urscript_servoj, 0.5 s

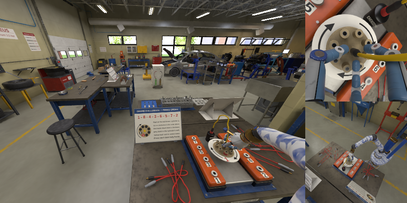R joints 53 37 36 87 3 43 26, 622 -193 180, 45 21 -87, 57 -82 10, 35, tips 0 -25 147, 23 13 147, -21 12 147. Torso joints 558. Base. Camera 29 174 752, 86 22 -46, 25 -97 0
servoj([0.9234, 0.6451, 0.6305, 1.5102, 0.0457, 0.7449, 0.4531])
rq_move(193)
set_thumb([0.000, -0.025, 0.147])
set_index([0.023, 0.013, 0.147])
set_middle([-0.021, 0.012, 0.147])
set_torso([0.558])
set_base([0.000, 0.000, 0.0000])

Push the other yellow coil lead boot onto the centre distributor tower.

servoj([1.0393, 0.5302, 0.6732, 1.5451, 0.1103, 0.8447, 0.3896])
rq_move(196)
set_thumb([0.000, -0.024, 0.147])
set_index([0.021, 0.012, 0.147])
